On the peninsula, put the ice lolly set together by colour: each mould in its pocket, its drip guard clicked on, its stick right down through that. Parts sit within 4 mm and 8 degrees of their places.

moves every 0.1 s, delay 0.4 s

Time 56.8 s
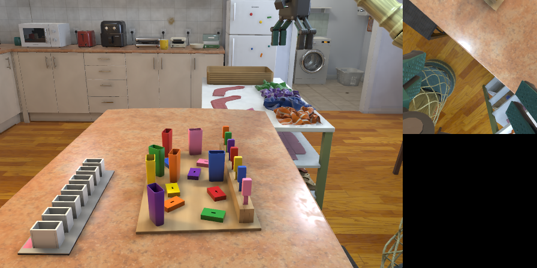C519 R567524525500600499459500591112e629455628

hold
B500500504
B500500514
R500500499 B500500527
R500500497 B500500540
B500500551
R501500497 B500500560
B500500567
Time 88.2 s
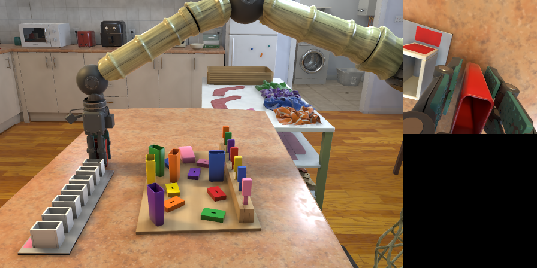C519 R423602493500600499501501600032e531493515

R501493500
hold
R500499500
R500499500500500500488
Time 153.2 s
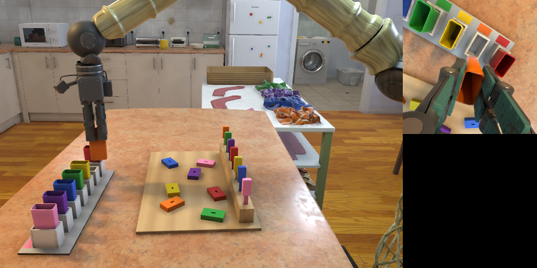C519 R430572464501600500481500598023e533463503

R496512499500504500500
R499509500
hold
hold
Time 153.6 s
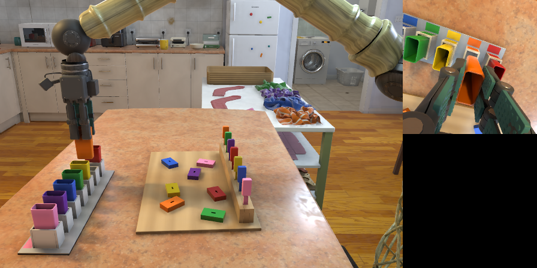C519 R422572463500600500499500600023e529467497

hold
R504503500
R507506500
R506508500
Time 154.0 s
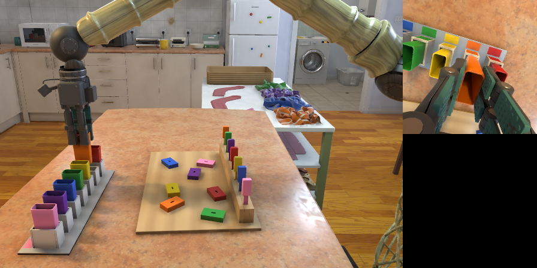C519 R421575463501600499501500600023e528470495

R503509499
R501516499
R501522499
R501524500
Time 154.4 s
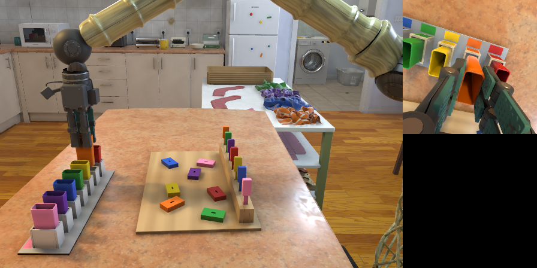C519 R423577463500600500501500600023e528469496

R501521500
R501511500
R501502499
hold
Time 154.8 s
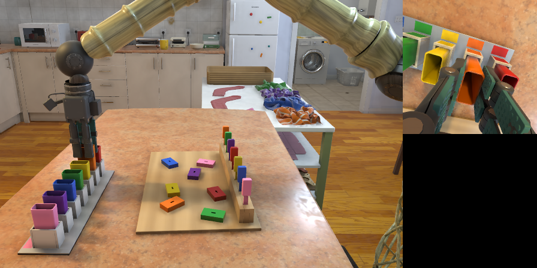C519 R423585463501600500501500600023e526472495

hold
hold
hold
hold
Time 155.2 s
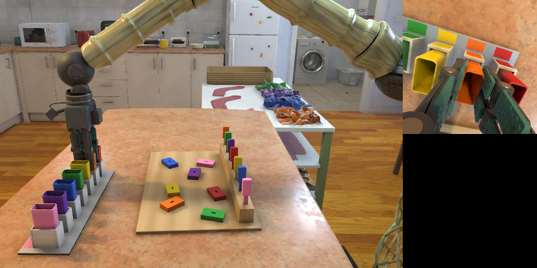C519 R423590463500600500501500600023e525475495

R501498499
hold
hold
hold
R501499500500500500508
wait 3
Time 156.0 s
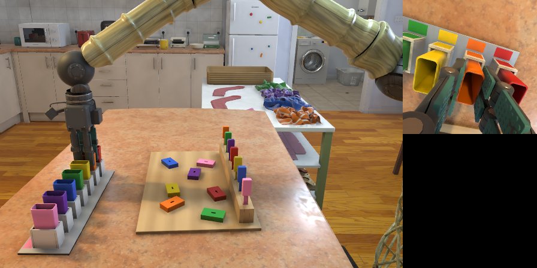C519 R423590463500600500501500600023e525474494

R500492499
R500479499e505492505
R504467500
R509459503
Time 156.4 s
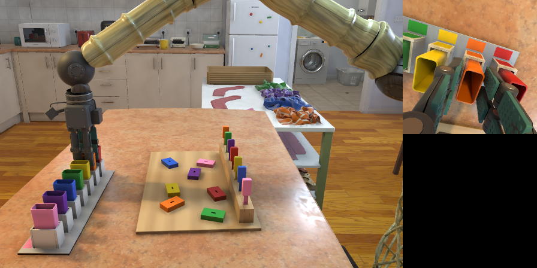C519 R423590463500600500501500600031e525474494

R520469506500502500512
R535492511500504500500
R545509516500505500500
R548513517500505499500e522476519
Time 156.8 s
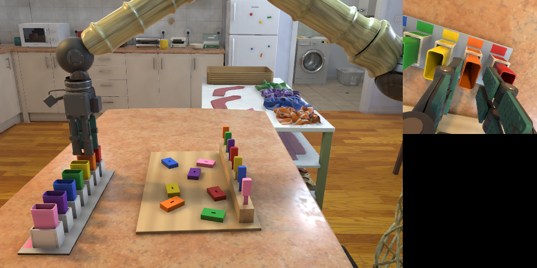C519 R424579464500600499501501600031e527471496

R548513516500505499500e521478517
R548513516501505499500e521479512
R548513515501505499500
R548513515500505500500
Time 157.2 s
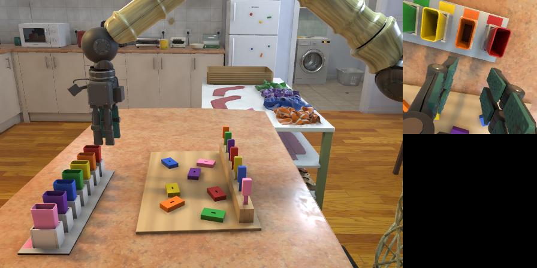C519 R440577469500600499507501600043e536458502

R548513516500505500500
R548513516500505499500
R547513515500505499500e517486505
R547513515501505499500e516487504
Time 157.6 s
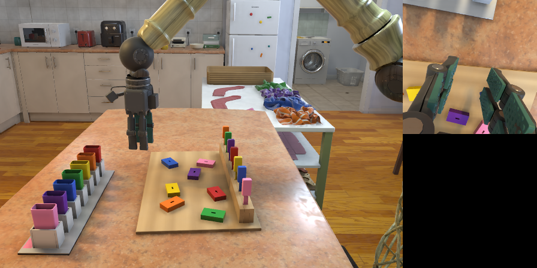C519 R461583476500600500514501599043e546448508

R546513516501505499500
R546512515500505499500
R540510512500504499500
R530508510500503500500
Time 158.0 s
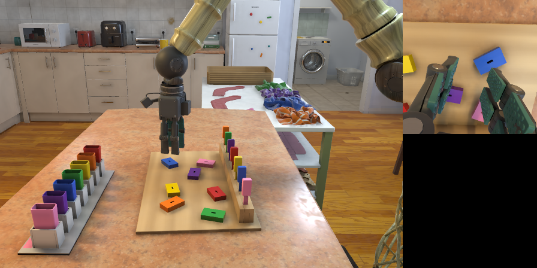C519 R481589484500600499522501598043e555441511

R518505506501502500500
R507502502
hold
hold
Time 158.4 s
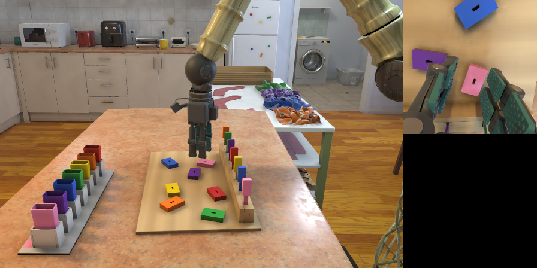C519 R500595490500600499528501596043e561436511

hold
hold
hold
R500500500
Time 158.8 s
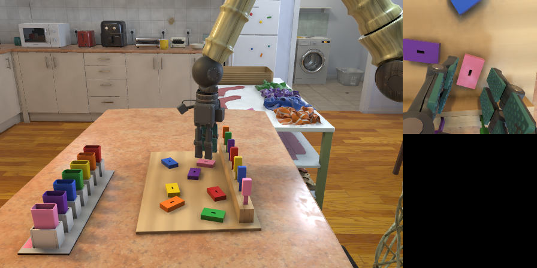C519 R503596491500600500530500595043e562434510

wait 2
R501500499
hold
R500501500
R500508500
R500515499
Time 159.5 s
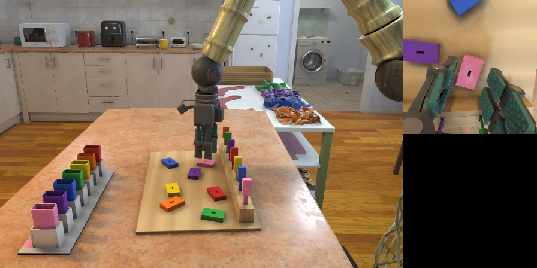C519 R503596491500600500530500596043e562435510

R500517499
R500515499
R501508499
hold
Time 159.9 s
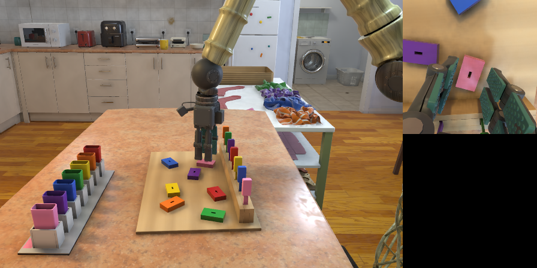C519 R503598491500600500530500596043e561435510

R501499500
R501499500500500500460
R500500500500500500460
R500500499500500500460
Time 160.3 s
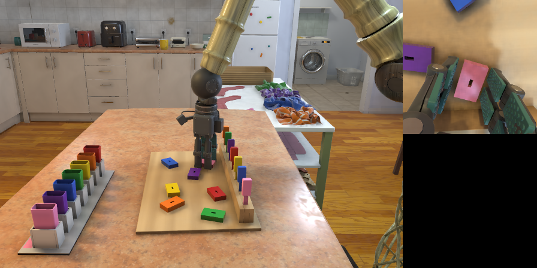C519 R502604491500600500530500595043e556439508

R501499499500500500469
hold
hold
R500500500
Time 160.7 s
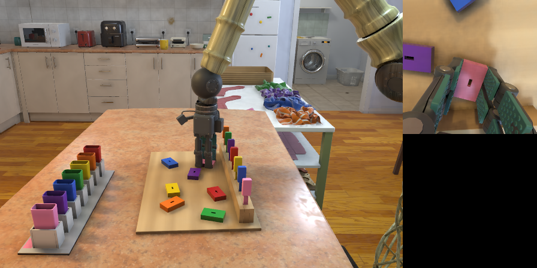C519 R502604491500600500530500595030e556439508

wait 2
R499486498e510494508
R496473495e518488510
R488466487500499500500e517487503
R479467476500498500500e509492496
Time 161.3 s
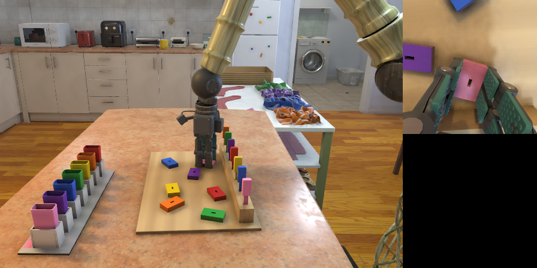C519 R503604491500600500530500595030e556439508

R470477468500497500500e497500489
R465488464500496500500
R463493463499496500500
R463493462499497501500
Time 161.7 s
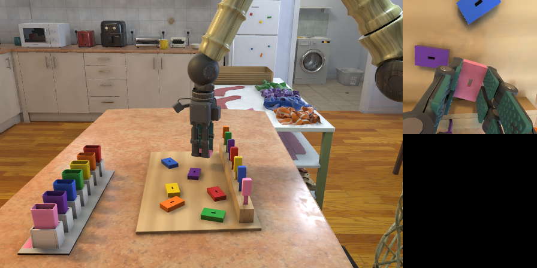C519 R499592487500600500529500596030e562435510

R464493463500497501500
R464493462500496501500e481515483
R464494462499496501500
R464494463499497500500
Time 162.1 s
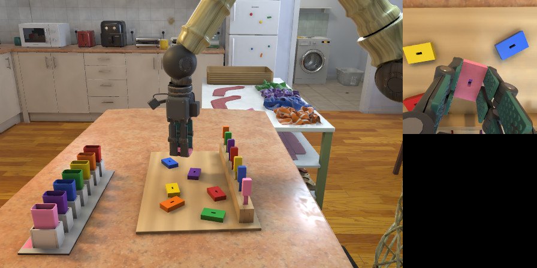C519 R483586471501600500523500597030e557437503

R464493463500497500500
R464493462500496501500
R465493462499496501500e481520480
R465493462499496501500e481522480
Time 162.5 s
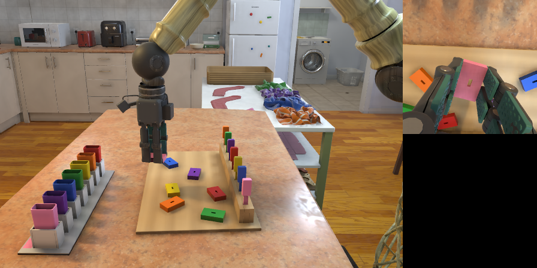C519 R467583454500600500518500598030e549443494

R464493463499496501500e482524476
R463494462500497501500e483526473
R464493461500497501500
R464493461500496501500
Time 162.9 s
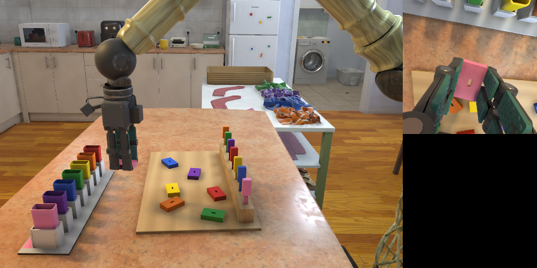C519 R452580437501600500513500599030e540452483

R464493462499496501500
R464494463499497501500
R465494463500497501500
R467496465500496501500
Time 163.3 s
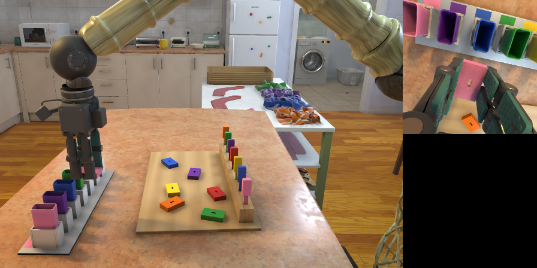C519 R436577420501600500507500600030e532464471

R477506475
R488514487
R495510495
hold
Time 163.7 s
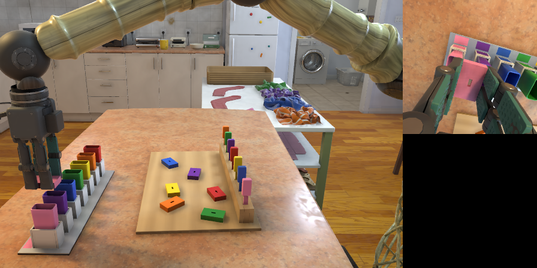C519 R420574404501600500502500600030e525482456

hold
hold
hold
hold
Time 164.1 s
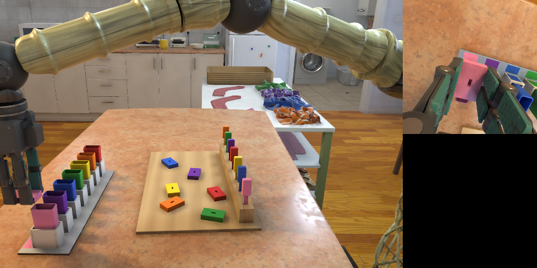C519 R415579398500600499501501600030e521495449

R505501502497500498500
R509502503494500496500
R512503504492500495500
R513504503491500494500
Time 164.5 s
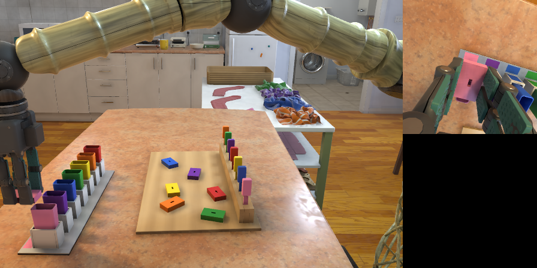C519 R415579398500600499501501600030e521495449

R511503502492500494500
R508502502494500496500
R505503501496500498500
R503504500
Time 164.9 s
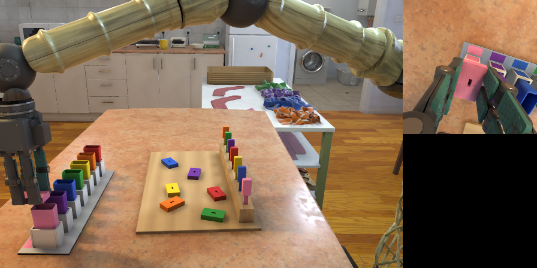C519 R419580400506599490501510600030e521493454

R504503497
R505501495
hold
R502500498501500500500
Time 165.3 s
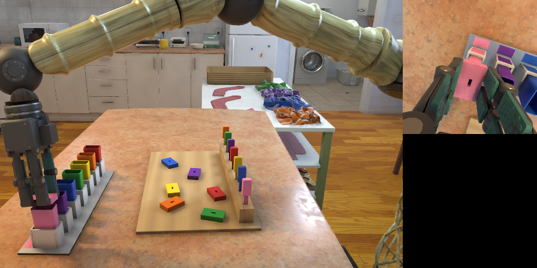C519 R421581400511598482502518598030e519492461

R502502499504500502500
R502503498507500505500
R502501498508500506500
R501500499508500505500
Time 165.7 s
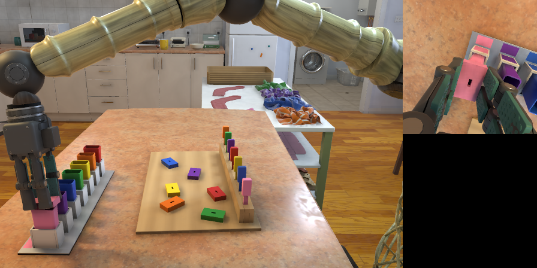C519 R423582399511598483502517598030e520491461

R500501500507500504500e505496489
R499504501506500504500
R500509500
R501515500501500501500
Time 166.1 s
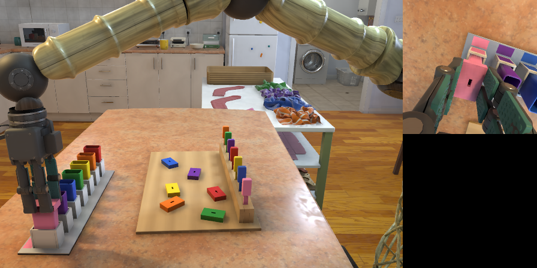C519 R423583398505600492501508600030e522488456

R500522500
R500529501
R500529501
R500529501
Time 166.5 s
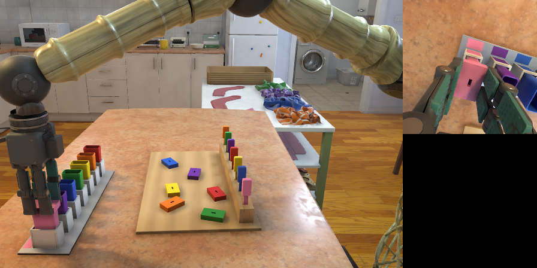C519 R423584399500600499501501600030e524487452

hold
hold
R500510501
R500502501500500498510
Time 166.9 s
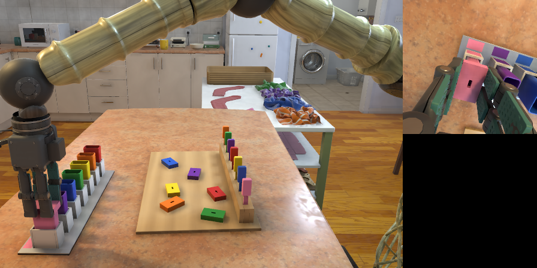C519 R423586398498600499501501600031e523488451

R500501501500500498508
hold
hold
R501501500
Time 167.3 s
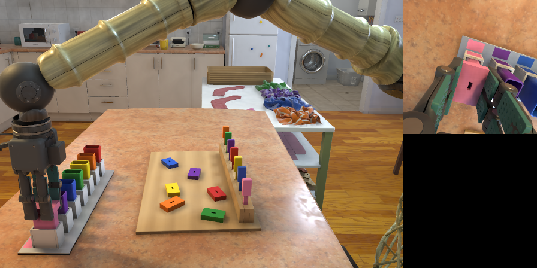C519 R423587398499600499501501600029e523488451

hold
R500497500
R501484500
R501474499
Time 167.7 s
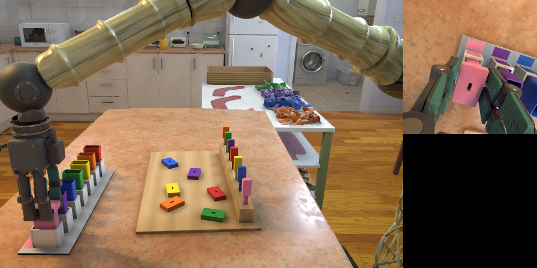C519 R423587399500600499501501600038e523488452

R501481499
hold
hold
R500501500500500500475
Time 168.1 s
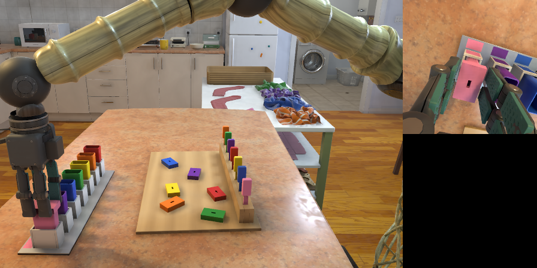C519 R423585399500600499501501600038e524487452

hold
hold
hold
R500502500
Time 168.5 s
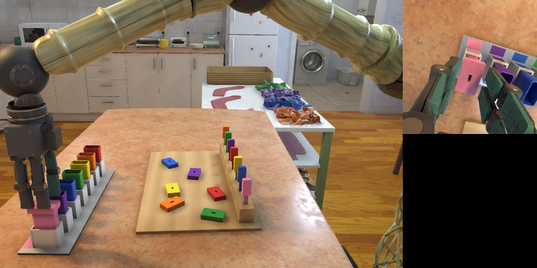C519 R423581398500600499501501600038e524485452

R500508500
R501515500
R501522499
R501531499
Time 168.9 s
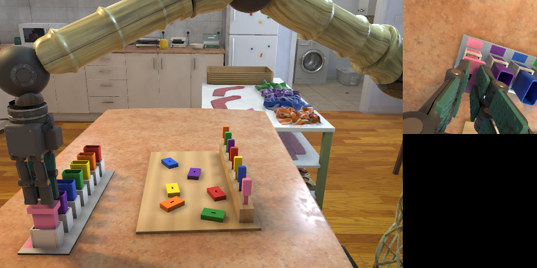C519 R423580399500600499501501600013e525485452

R500533500
R500534500
hold
hold
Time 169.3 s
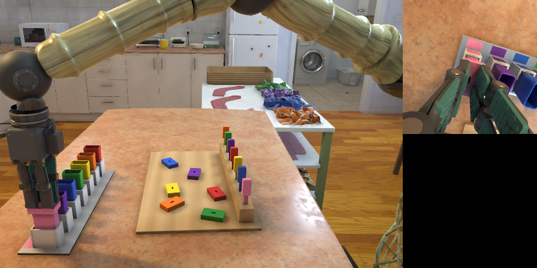C519 R423582399499600499501501600013e524486451

R500515500e498502504
R501497500e501493506
R503483502500499499500
R508473506500497500530
